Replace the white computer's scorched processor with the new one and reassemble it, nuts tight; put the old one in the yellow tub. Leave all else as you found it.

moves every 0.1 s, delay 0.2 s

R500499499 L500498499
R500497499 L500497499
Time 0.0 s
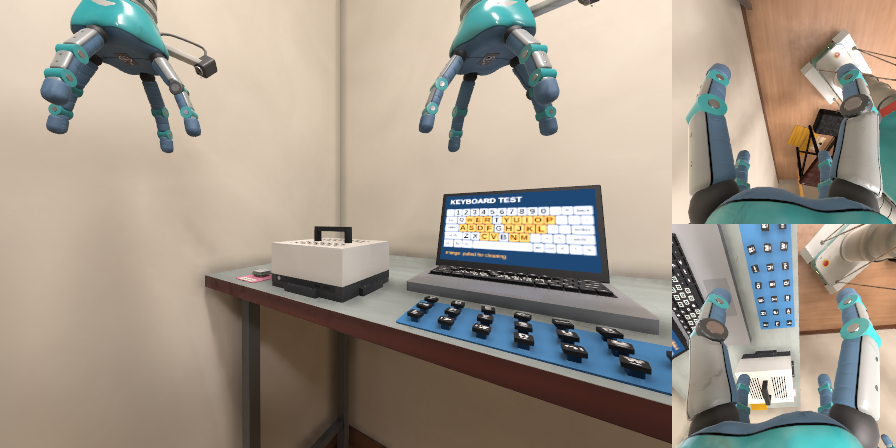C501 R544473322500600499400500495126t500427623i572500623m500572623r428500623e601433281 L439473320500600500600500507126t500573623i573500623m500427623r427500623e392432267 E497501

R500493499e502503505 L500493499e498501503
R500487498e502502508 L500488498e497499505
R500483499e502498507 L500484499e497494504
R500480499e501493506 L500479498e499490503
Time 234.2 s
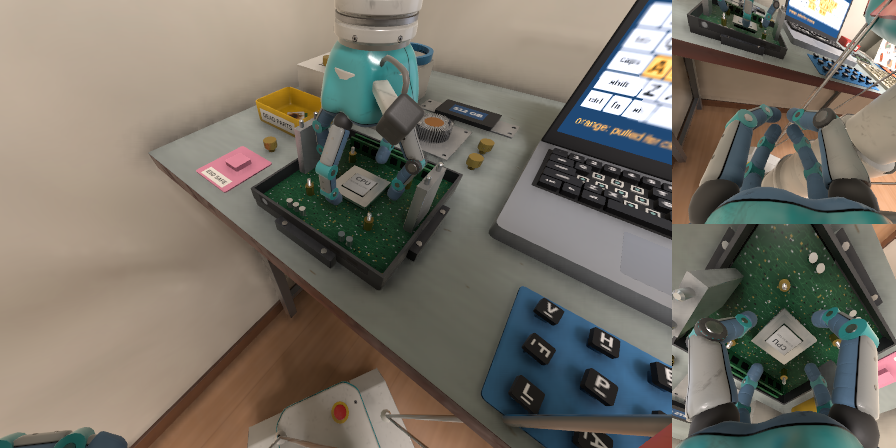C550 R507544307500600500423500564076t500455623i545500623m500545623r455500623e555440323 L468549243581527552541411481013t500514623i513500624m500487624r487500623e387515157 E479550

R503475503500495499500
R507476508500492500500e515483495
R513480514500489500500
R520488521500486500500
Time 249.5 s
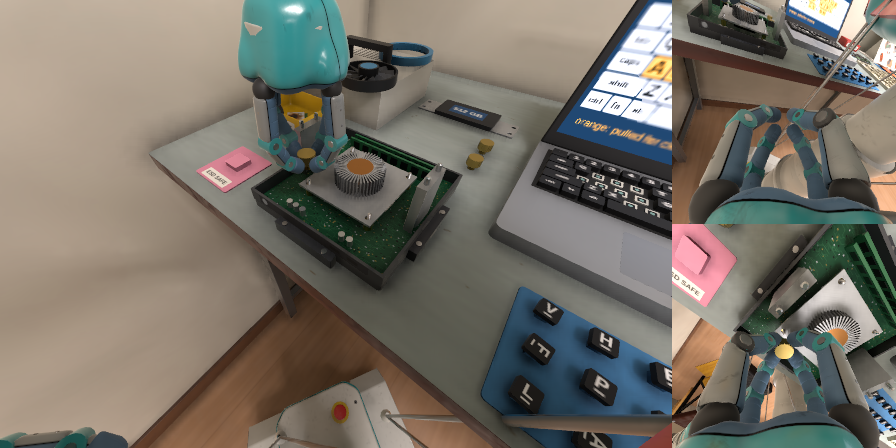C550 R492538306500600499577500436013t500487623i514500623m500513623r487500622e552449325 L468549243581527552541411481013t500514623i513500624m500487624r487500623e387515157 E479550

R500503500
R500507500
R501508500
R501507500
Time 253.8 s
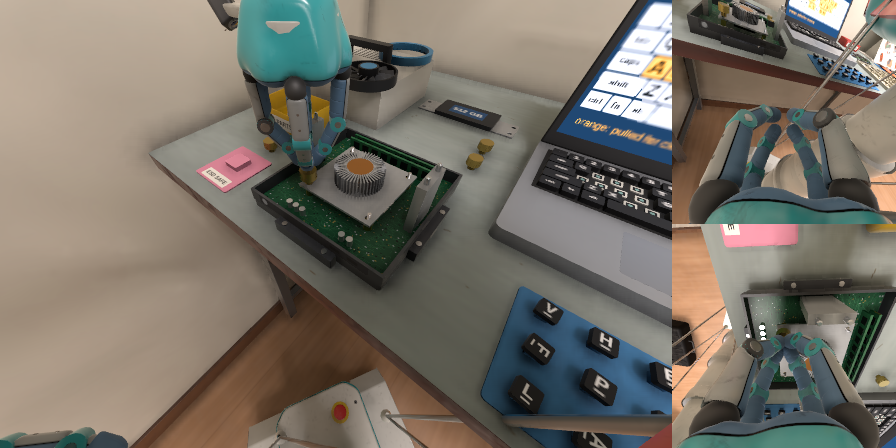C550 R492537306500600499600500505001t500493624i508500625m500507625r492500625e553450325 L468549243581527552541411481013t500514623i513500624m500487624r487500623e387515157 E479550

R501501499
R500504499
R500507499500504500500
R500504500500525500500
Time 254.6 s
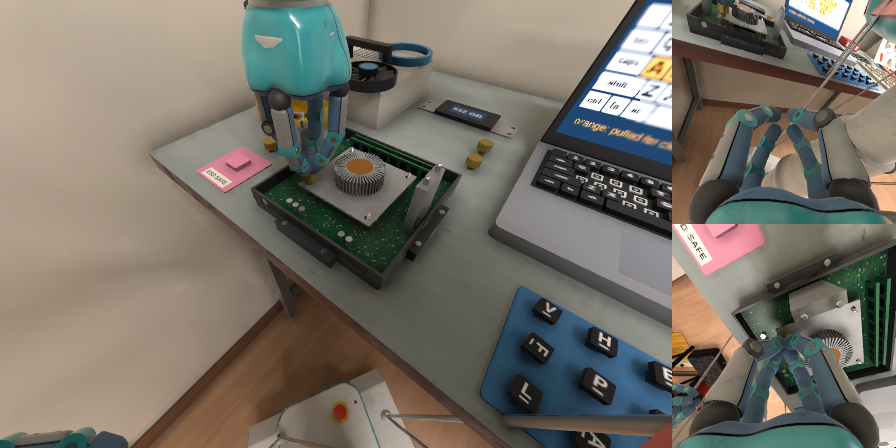C550 R492539306500600499591500460000t500494624i508500624m500506624r493500624e552451325 L468549243581527552541411481013t500514623i513500624m500487624r487500623e387515157 E479550

R501503501500560500500t500505497
R501503501500560500500m500493496e499501500
R501503500500561500500
R501503500500561499500t500504497
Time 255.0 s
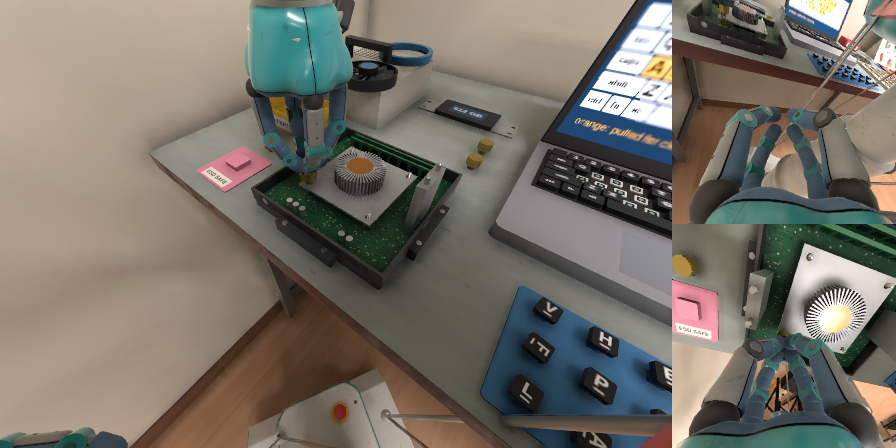C550 R492539306499600500515500401000t500494624i508500624m500506624r493500624e553451325 L468549243581527552541411481013t500514623i513500624m500487624r487500623e387515157 E479550

R501503500499560499500e498502500
R501503500499560500500i493500496
R501503500500560500500r507500496
R501503500500560500500e499500500
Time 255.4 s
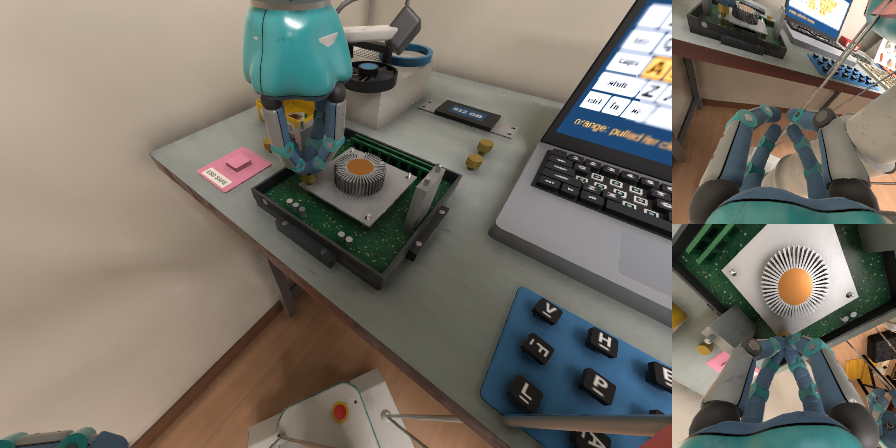C550 R492539306499600500440500420000t500493623i508500624m500506624r493500624e552451325 L468549243581527552541411481013t500514623i513500624m500487624r487500623e387515157 E479550

R501503500499560499500m500494496
R501503500499560499500t500504498
R501502500499561500500e499502500
R501502500500561500500
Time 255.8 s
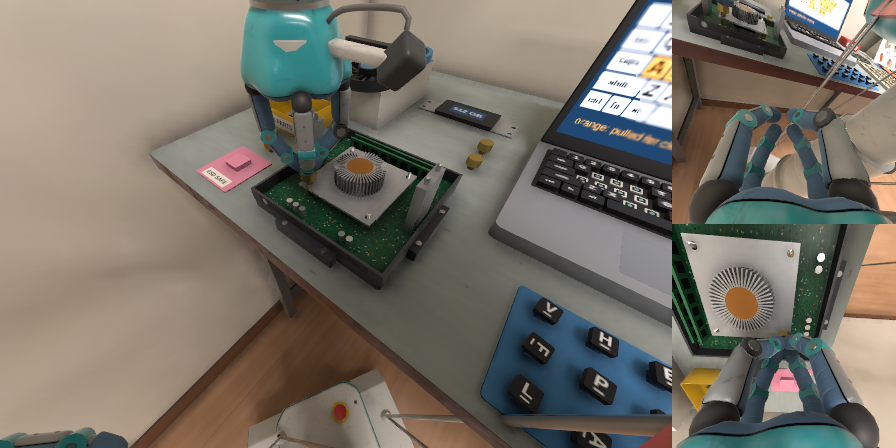C550 R492539306500600501400500496000t500493623i507500623m500506623r493500624e552450325 L468549243581527552541411481013t500514623i513500624m500487624r487500623e387515157 E479550

R501502499500560500500m500494497
R501502499500560500500r506500497e499500500
R501502500499560500500i494500497
R500502499499560500500
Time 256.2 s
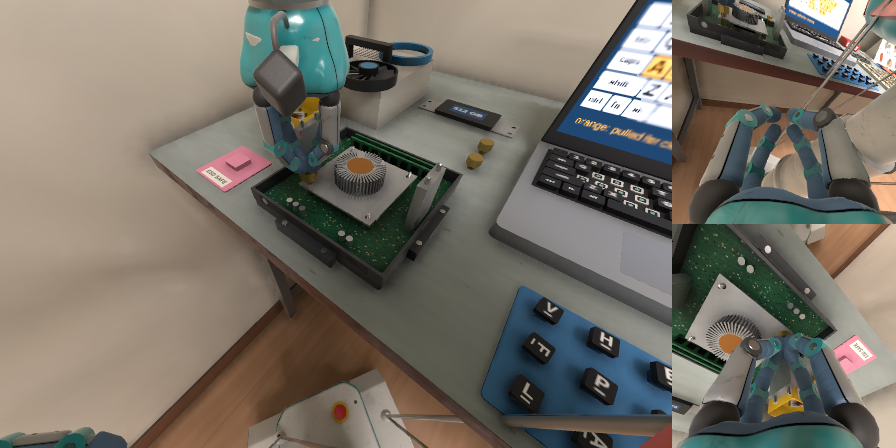C550 R492539306500600501435499576000t500493623i507500623m500507623r493500624e552451325 L468549243581527552541411481013t500514623i513500624m500487624r487500623e387515157 E479550

R500502499500560500500e498503500
R500502500500560500500
R500502500500556501500e500500500
R500502500500536501500t500503498
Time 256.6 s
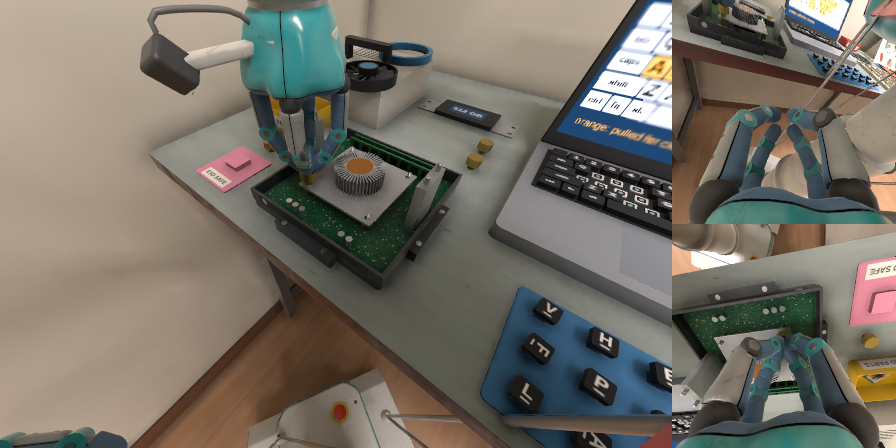C550 R492539306501600500518499598000t500493623i507500623m500507623r493500623e551451325 L468549243581527552541411481013t500514623i513500624m500487624r487500623e387515157 E479550

R500502500
Rm500495497r506500497
R500502500500501500500
hold
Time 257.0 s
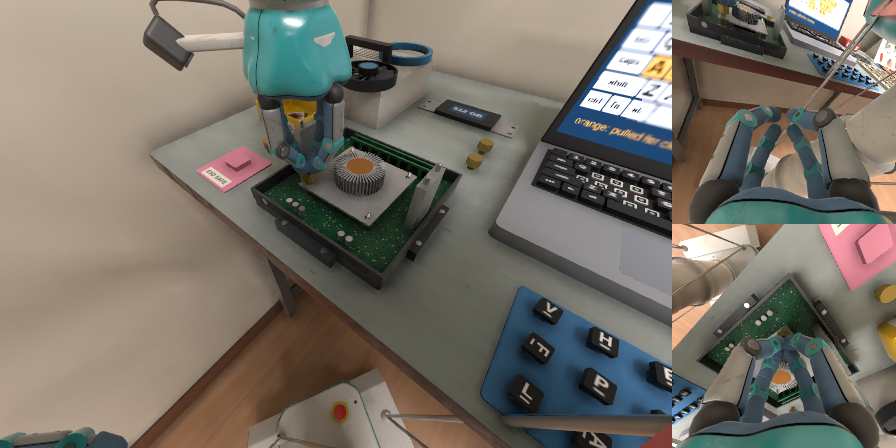C550 R492539306501600500557500582000t500493623i507500623m500507623r493500623e551450325 L468549243581527552541411481013t500514623i513500624m500487624r487500623e387515157 E479550

hold
R500498500
R500494500500496500500i495500497
R499494500500477500500r506500497
R500497499500457500500
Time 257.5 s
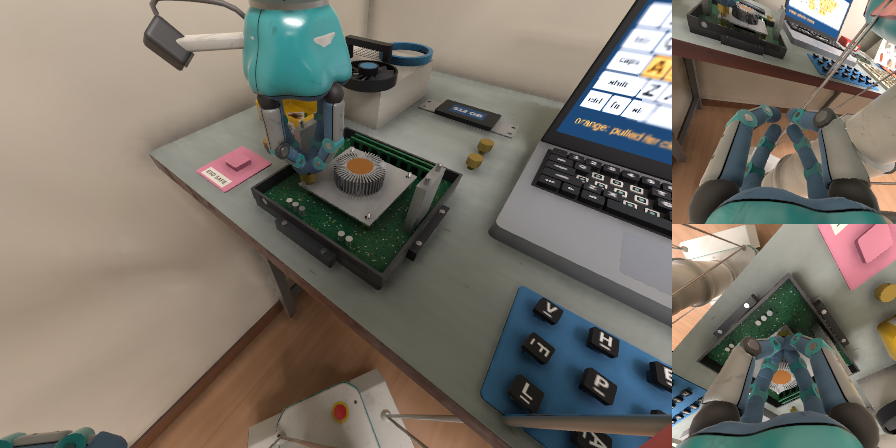C550 R492539306501600500558500582000t500493623i507500623m500507623r493500623e551450325 L468549243581527552541411481013t500514623i513500624m500487624r487500623e387515157 E479550

R500499499500447500500e500499500
R500498500500445500500
R500498499500445500500
R501499499500445500500
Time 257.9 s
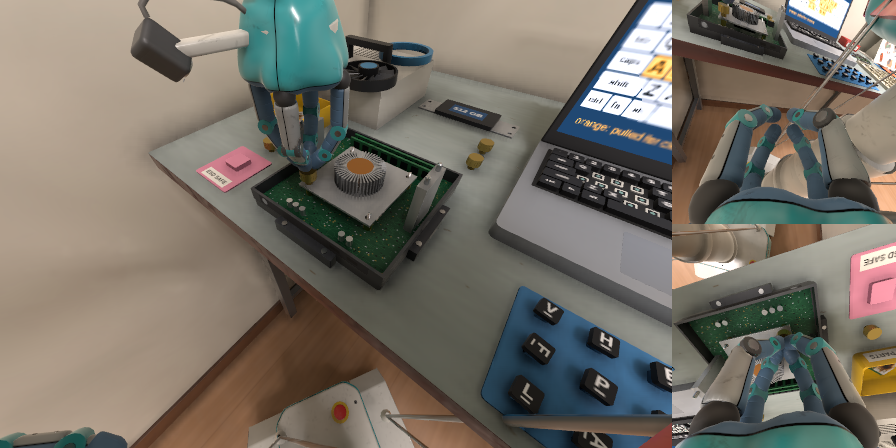C550 R492538306501600500507500600000t500493623i508500623m500507623r492500624e552450325 L468549243581527552541411481013t500514623i513500624m500487624r487500623e387515157 E479550

R501499500500445500500e500500500
R500499500500445500500
R500499499500445500500r505500497
R500499499500445500500e500500500
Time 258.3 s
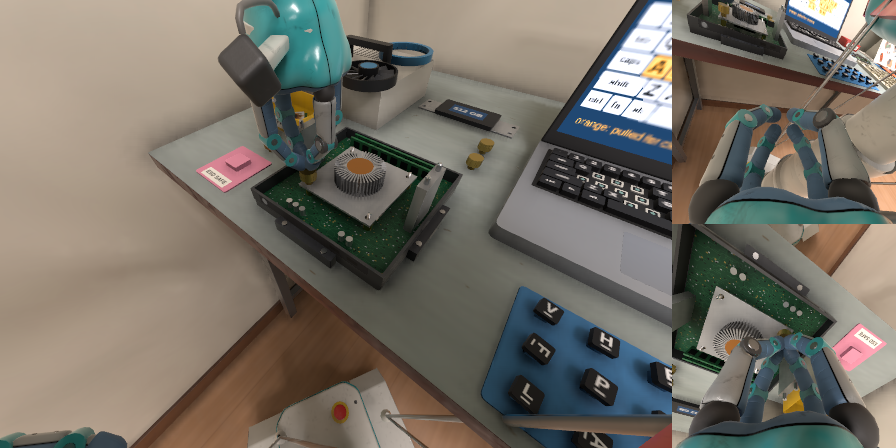C550 R492538306500600500431500572000t500493623i508500623m500507623r492500624e552450325 L468549243581527552541411481013t500514623i513500624m500487624r487500623e387515157 E479550

R501499500501445500500
R500499500501445500500
R500499499500445500500
R501499500500445500500e501499500
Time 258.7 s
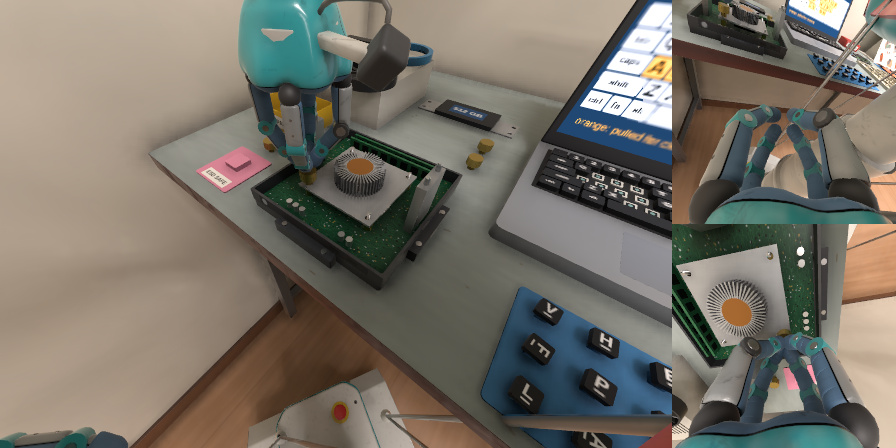C550 R492538306500600501400500498000t500493623i508500623m500507623r492500623e553450325 L468549243581527552541411481013t500514623i513500624m500487624r487500623e387515157 E479550

R501499500500445500500t500503498
R500498499500445500500
R500499499500445500500e500500500
R500499500500445500500
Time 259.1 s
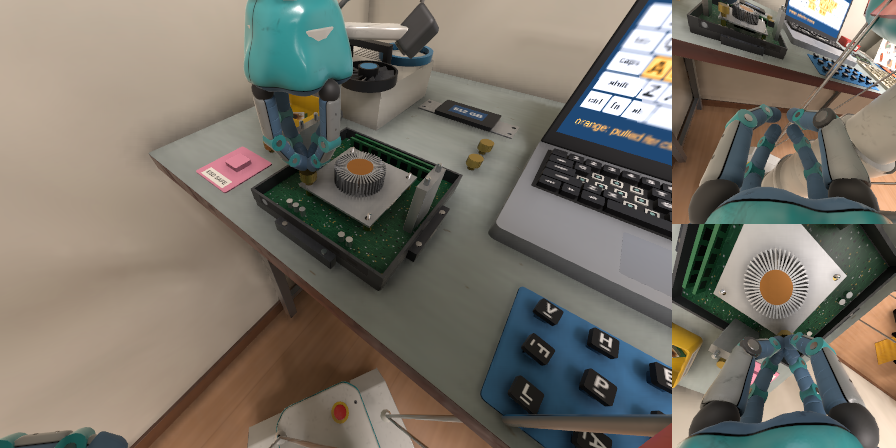C550 R492538306499600500442500418000t500493622i508500623m500507623r492500623e553451325 L468549243581527552541411481013t500514623i513500624m500487624r487500623e387515157 E479550

R500499500500445500500t500499500i499500500m500501500r499500500
R500499500500445500500t500501500i498500500m500501500r501500500e500499500
R500498500501445501500t500501500m500499500
R500498499501445501500
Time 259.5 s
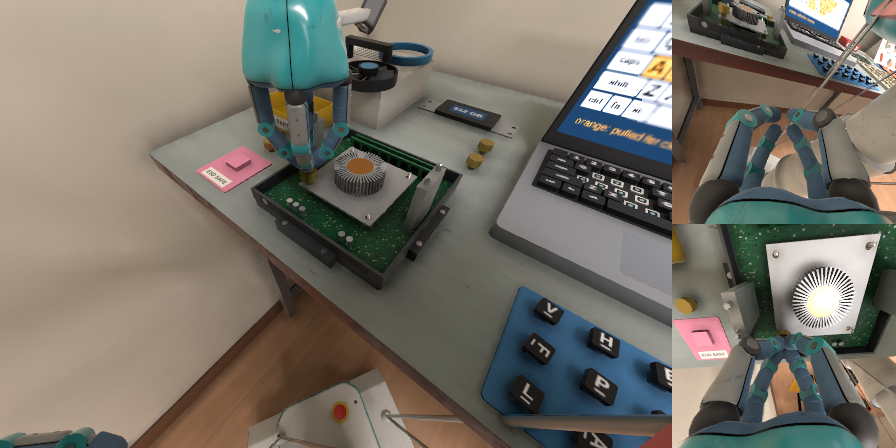C550 R492538306500600499511499401001t500493623i508500623m500507623r492500623e554451325 L468549243581527552541411481013t500514623i513500624m500487624r487500623e387515157 E479550

R501499499500445500500
R501499500500445500500t500502499i497500499e500499500
R500499500500445500500t500500498i497500497m500499497r502500497
R500500499501449500500t500501498i495500496m500497496r504500496
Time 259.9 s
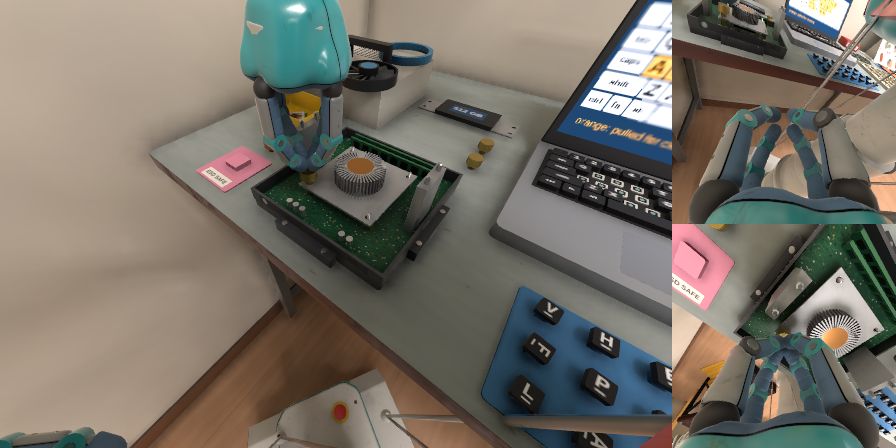C550 R492538306500600499581500441002t500492623i508500624m500508624r491500624e554451325 L468549243581527552541411481013t500514623i513500624m500487624r487500623e387515157 E479550

R500506499500468500500t500501498m500497497
R500510499500493500500
R500507500500523500500
R500505499500547500500i496500499m500497499r504500499e498504500
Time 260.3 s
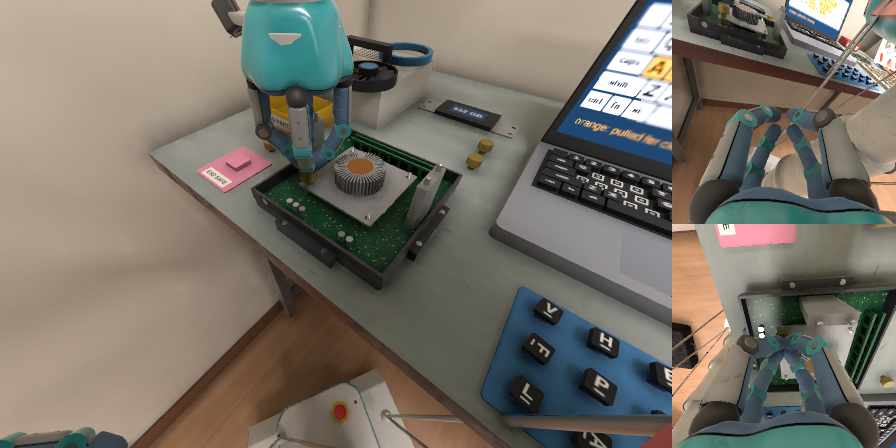C550 R492539306500600499600500506002t500492622i507500623m500508622r492500622e553452325 L468549243581527552541411481013t500514623i513500624m500487624r487500623e387515157 E479550

R500505499499558500500t500502500m500496499e499501500
R500505499499561500500i495500499r505500499
R500505500499561500500t500503500m500495499
R500505500500561500500
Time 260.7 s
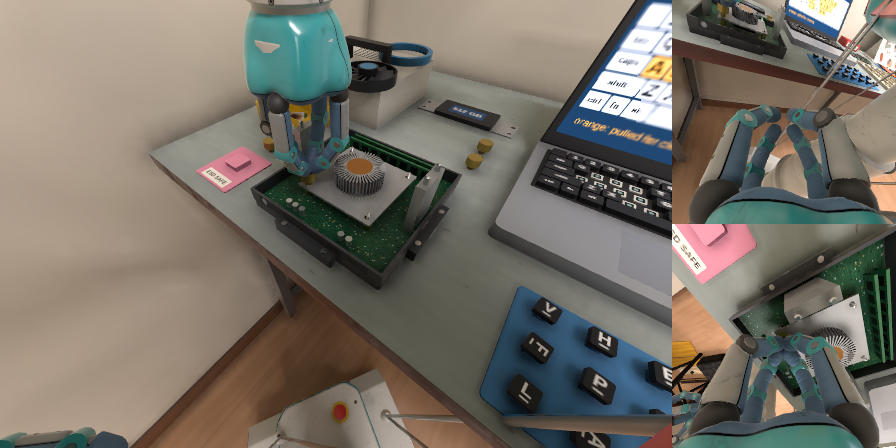C550 R492540306500600500588500452002t500492622i507500622m500508622r492500622e553453325 L468549243581527552541411481013t500514623i513500624m500487624r487500623e387515157 E479550

R500506500500561500500r505500498e498503500
R500506500499561500500m500495498
R500506500499561500500i494500498
R500506500499561500500t500503499
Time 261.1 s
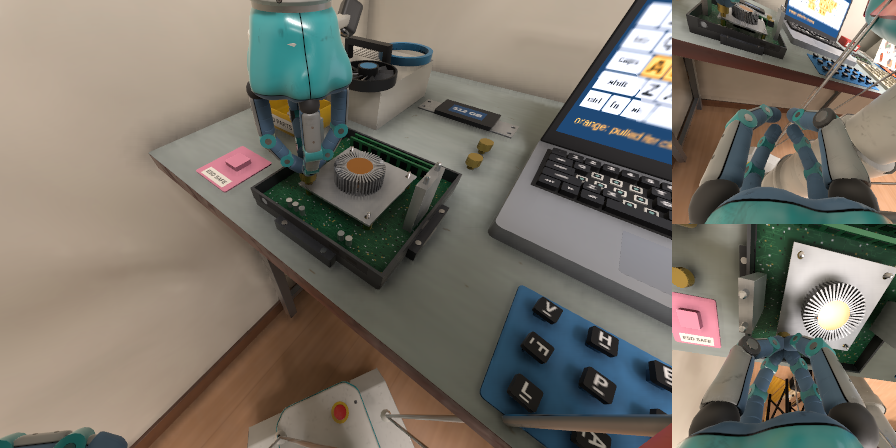C550 R492540306499600500517500401001t500492622i507500622m500507622r493500623e553453326 L468549243581527552541411481013t500514623i513500624m500487624r487500623e387515157 E479550

R500506500500560500500m500494498r506500498e497505500
R500506501500560500500e497503500
R500506501499561500500e498504500
R501506501499561500500
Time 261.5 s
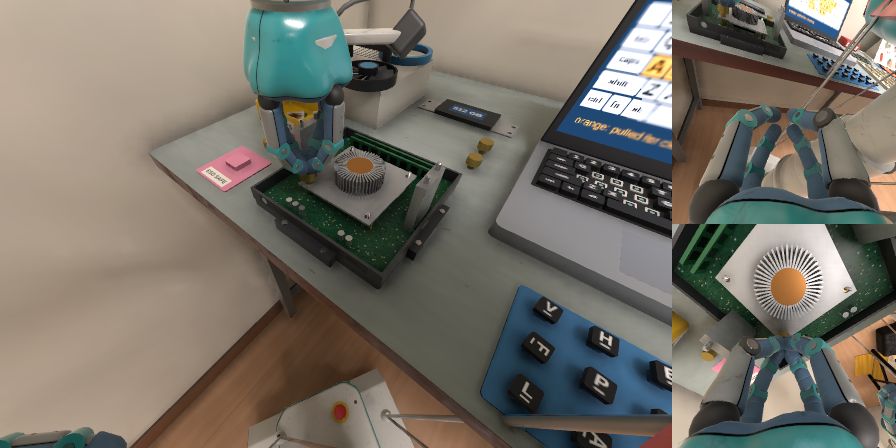C550 R492540306499600501434500425001t500493623i507500623m500507623r493500623e553453326 L468549243581527552541411481013t500514623i513500624m500487624r487500623e387515157 E479550

R501506500499561500500
R501506500499561500500
R501506500500561500500
R501506500500561499500e497504500
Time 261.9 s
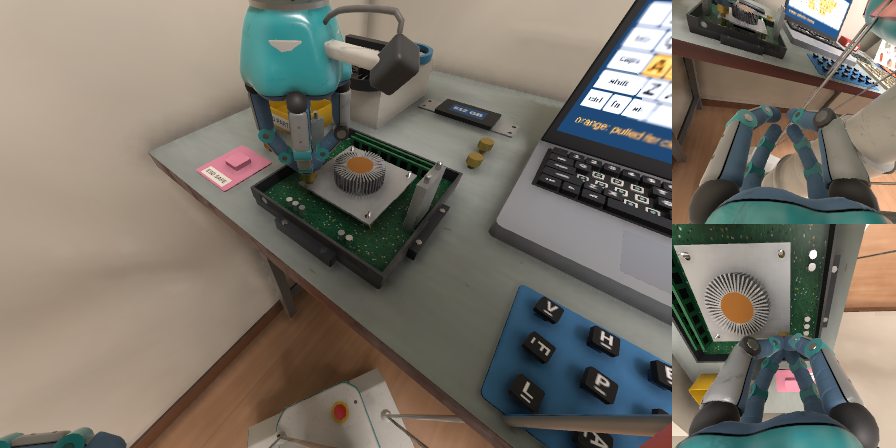C550 R492539306500600501400499505001t500492623i507500623m500507623r493500623e553454326 L468548243581527552541411481013t500514623i513500624m500487624r487500623e387515157 E479550

R501506500499561500500e498504500
R501506500499561500500e501507501
R501506500499561500500e501508501
R501506499499561500500e498507500
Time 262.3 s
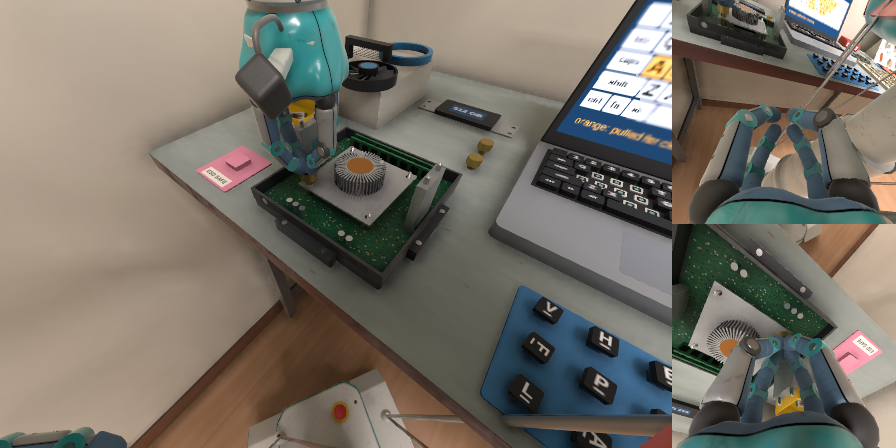C550 R492540306500600501442499581001t500492623i506500623m500507623r493500623e553455326 L468549243581527552541411481013t500514623i513500624m500487624r487500623e387515157 E479550

R501506499499561500500e499505500
R500506499499556500500
R500506499500536500500
hold
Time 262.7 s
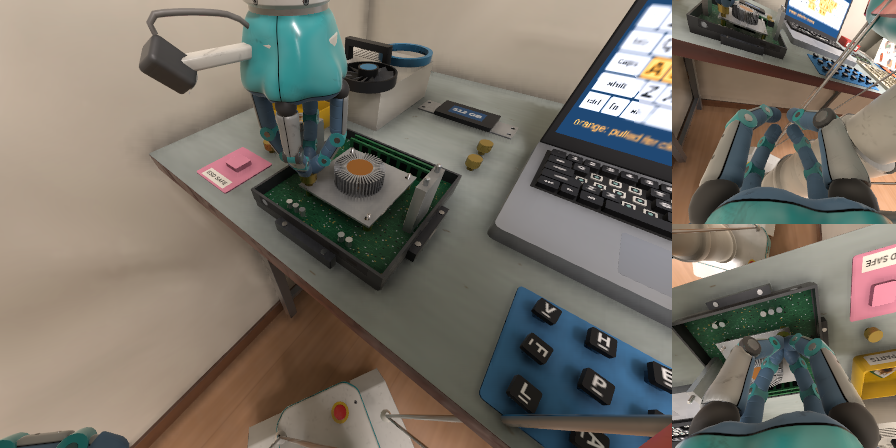C550 R492540306500600500527500596001t500492623i506500623m500507623r493500623e554456326 L468549243581527552541411481013t500514623i513500624m500487624r487500623e387515157 E479550

hold
R500506499499501500500
hold
R500505499
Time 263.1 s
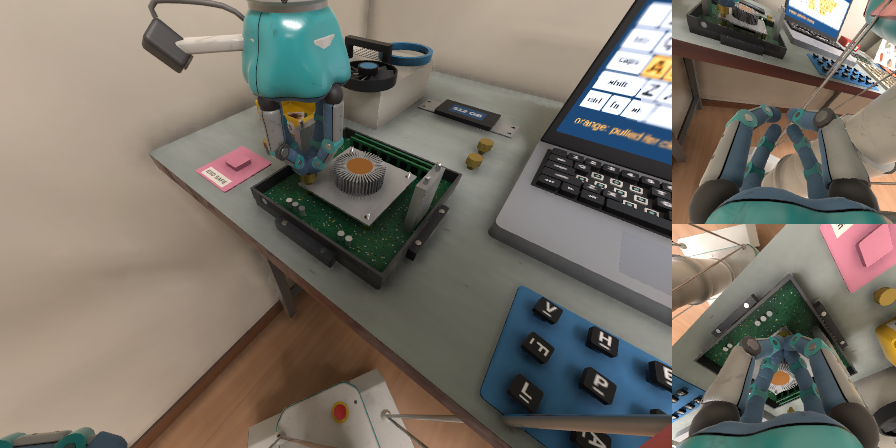C550 R492540306501600501555499583001t500492623i506500623m500507623r493500623e554456326 L468549243581527552541411481013t500514623i513500624m500487624r487500623e387515157 E479550

R500499499
R500494499500497500500
R500493499500476500500
R501495499500453500500
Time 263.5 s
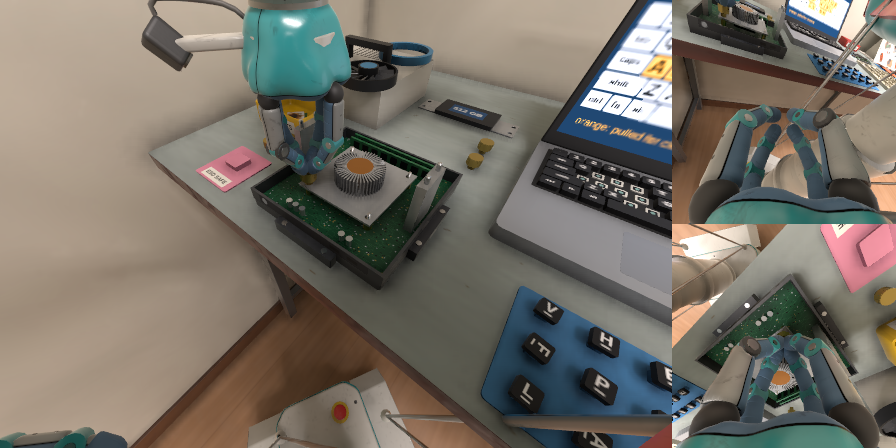C550 R492539306501600500555500583001t500492623i507500624m500507623r493500623e554456326 L468549243581527552541411481013t500514623i513500624m500487624r487500623e387515157 E479550

R501498500500443500500e500498500
R500499500500441500500
R500499500500441500500
R500499499500441500500e500499500
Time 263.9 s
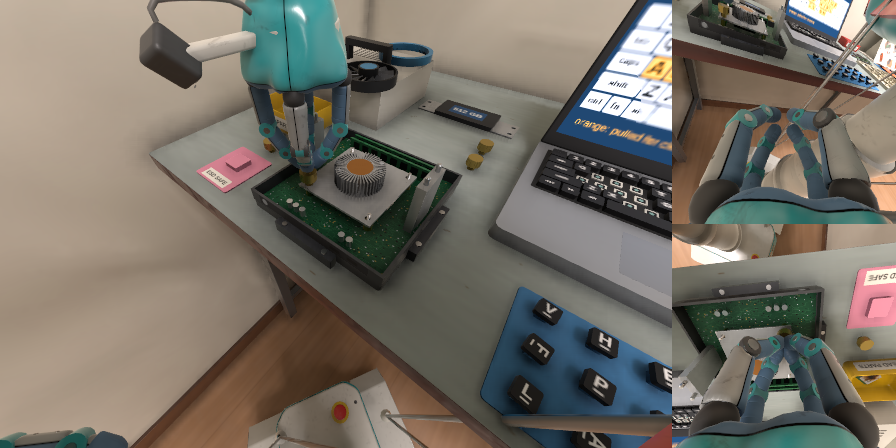C550 R492538306501600500490500599001t500492623i507500624m500507623r493500624e554455326 L468549243581527552541411481013t500514623i513500624m500487624r487500623e387515157 E479550

R500499499501440500500
R500499499501440500500
R501499500500441500500e501499500
R501499500500441500500
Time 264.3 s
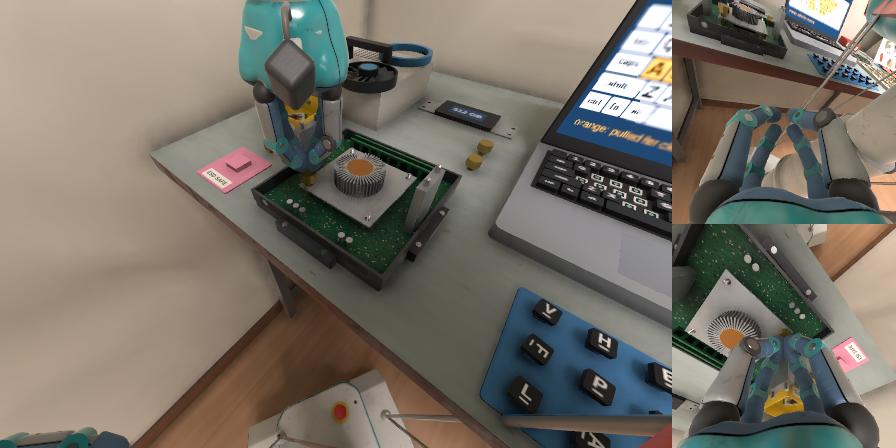C550 R492538306500600501416500554001t500492623i507500624m500507623r493500624e554455326 L468549243581527552541411481013t500514623i513500624m500487624r487500623e387515157 E479550

R501499500500441500500
R500499499500441500500e498498499
R500499500500441500500
R500499500501440500500
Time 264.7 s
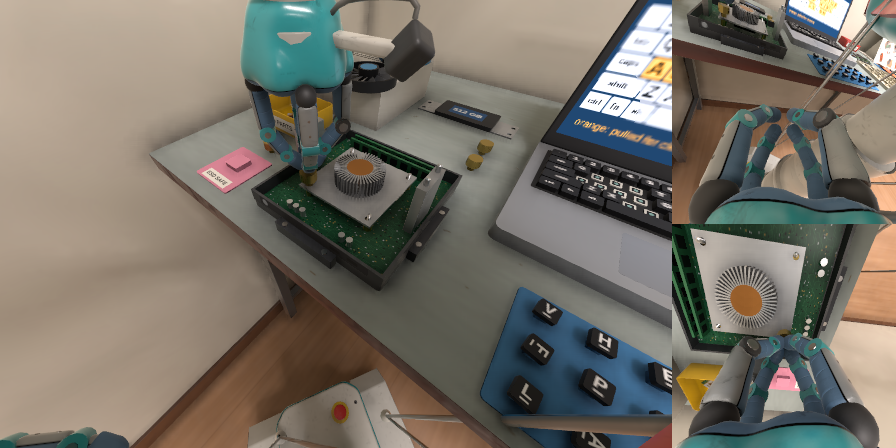C550 R492538306499600500409500458001t500492623i507500624m500507623r493500624e555454326 L468549243581527552541411481013t500514623i513500624m500487624r487500623e387515157 E479550

R500498500501440500500e500498500
R501499499500441500500
R500499500500441500500i494500497
R500499500500440500500e500498500
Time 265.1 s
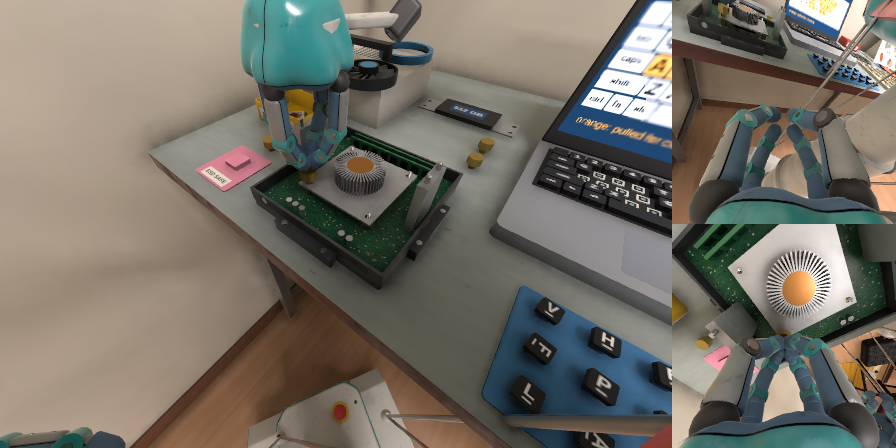C550 R492538306499600500466500406001t500492623i507500624m500507623r493500624e555453326 L468548243581527552541411481013t500514623i513500624m500487624r487500623e387515157 E479550

R500499500500440500500
R500499499501441500500m500495497
R501499499501441500500
R501499499500441500500e500499500
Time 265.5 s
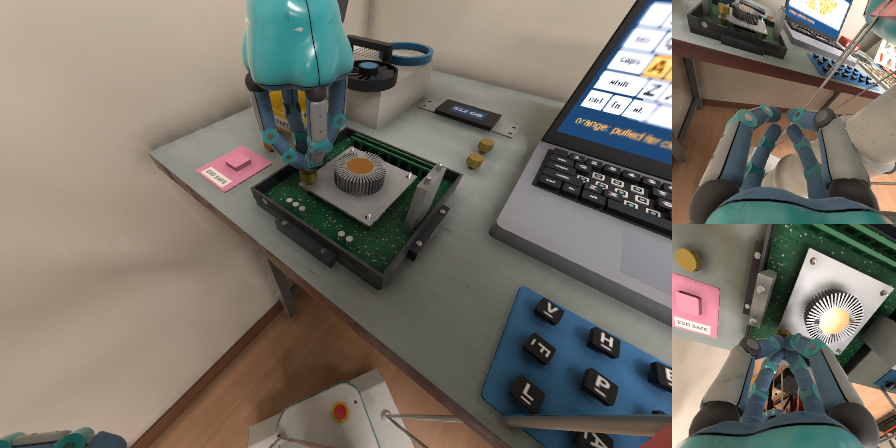C550 R492538306500600499552499415001t500492623i507500624m500507623r493500624e554453326 L468549243581527552541411481013t500514623i513500624m500487624r487500623e387515157 E479550

R500499500500441500500
R500500500500444500500
R500506499500465500500
R500511499500492500500r505500497
